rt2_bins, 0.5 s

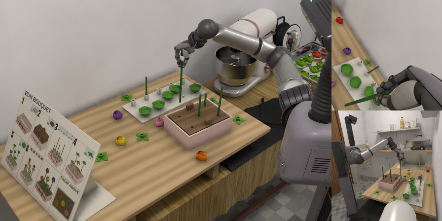R 445 -464 381, 0 -1 -100, 79 -61 0, 0, tips 13 31 105, 20 42 105, 6 45 106, -8 34 52. Base. Camera 408 902 1167, 6 -80 -59, -100 -8 2

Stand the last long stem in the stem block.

0 108 207 138 130 126 128 255 128 128 128 128 128 128 128 128 128 128 128 128 128 128 128
